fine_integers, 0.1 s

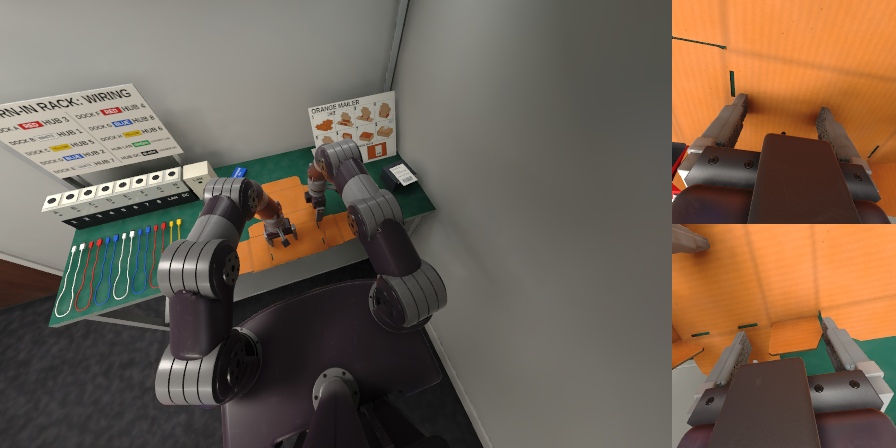R 549 -109 847, 0 12 -99, 100 1 0, 93. L 467 55 815, 1 0 -100, 0 -100 0, 90. Base. Camera 5 -22 1657, 48 -16 -86, -32 -95 0
54894,-10923,84672,-21466,-21690,-1281,9301,46720,5481,81481,31412,-4,149,8960,0,0,0

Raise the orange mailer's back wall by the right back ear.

53737,-10908,85169,-21503,-21669,-1255,9301,46550,5559,80530,31406,-114,207,8967,-13,-1,0
